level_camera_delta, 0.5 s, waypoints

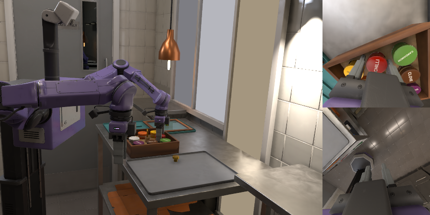R -112 365 876, 0 100 0, -9 0 -100, 32. L 16 515 1533, 1 100 0, -19 0 -98, 61. Base. Camera 561, 1 22 97, 100 -4 0

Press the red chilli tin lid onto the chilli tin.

R499500499 L500473499500500500500 B500500500
